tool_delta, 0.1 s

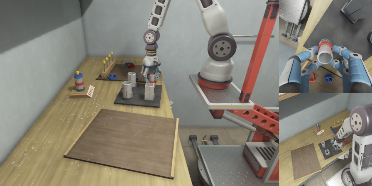R 68 462 1029, 0 100 0, -86 0 -51, 33, tips 18 -25 146, 18 25 146, -18 9 142, -18 -8 141. Base. Camera 531, 0 48 88, 100 -1 0

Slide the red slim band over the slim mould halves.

R500500506500499500485t500513496i500481495m500499500r500501500 B500500500
